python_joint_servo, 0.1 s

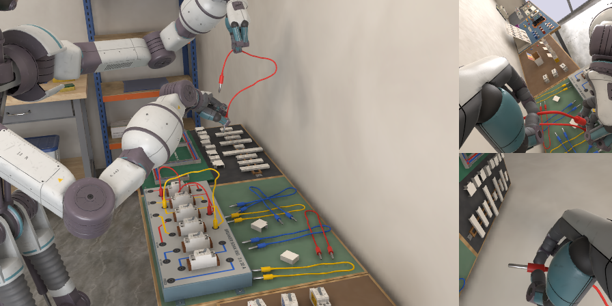R joints 65 9 -64 104 44 -49 -41, 613 328 320, 71 36 -61, -35 93 15, 0, tips 23 43 132, 27 70 135, 9 55 79. L joints 83 60 -41 92 104 -92 -27, 639 364 533, 2 -3 -100, -47 88 -4, 0, tips 24 -49 132, 29 -62 134, 9 -56 78. Torso joints 568. Base. Camera 1005 -1167 843, -24 89 -38, 97 24 -4
right.servo_j([1.134, 0.165, -1.124, 1.820, 0.776, -0.861, -0.715])
right.gripper.move(0.000)
right.move_thumb(0.023, 0.043, 0.132)
right.move_index(0.027, 0.070, 0.135)
right.move_middle(0.009, 0.055, 0.079)
left.servo_j([1.445, 1.045, -0.720, 1.612, 1.808, -1.612, -0.478])
left.gripper.move(0.000)
left.move_thumb(0.024, -0.049, 0.132)
left.move_index(0.029, -0.062, 0.134)
left.move_middle(0.009, -0.056, 0.078)
torso.move(0.568)
base.move(0.000, 0.000, 0.000)

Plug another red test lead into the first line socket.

right.servo_j([1.012, 0.144, -1.125, 1.963, 0.487, -0.896, -0.598])
right.move_thumb(0.027, 0.064, 0.122)
right.move_index(0.031, 0.050, 0.123)
left.servo_j([1.377, 1.134, -0.691, 1.697, 1.860, -1.581, -0.480])
left.move_thumb(0.027, -0.070, 0.120)
left.move_index(0.033, -0.043, 0.120)
left.move_middle(0.009, -0.055, 0.079)
